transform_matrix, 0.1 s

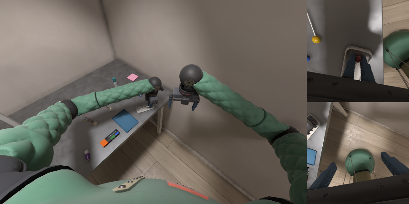R 536 -87 230, 0 0 -100, 0 -100 0, 110. L 680 107 19, -9 15 -98, -87 -49 0, 14. Camera 138 10 759, 61 8 -79, 13 -99 0
right matrix: 1.000 0.000 -0.001 0.536 0.000 -1.000 -0.001 -0.087 -0.001 0.001 -1.000 0.230; gripper: 0.110
left matrix: 0.482 -0.872 -0.087 0.680 -0.858 -0.490 0.154 0.107 -0.177 0.001 -0.984 0.019; gripper: 0.014

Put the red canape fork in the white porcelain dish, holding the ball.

right matrix: 1.000 0.000 0.000 0.536 0.000 -1.000 -0.001 -0.087 0.000 0.001 -1.000 0.229
left matrix: 0.483 -0.871 -0.087 0.680 -0.857 -0.491 0.154 0.107 -0.176 0.000 -0.984 0.018; gripper: 0.000
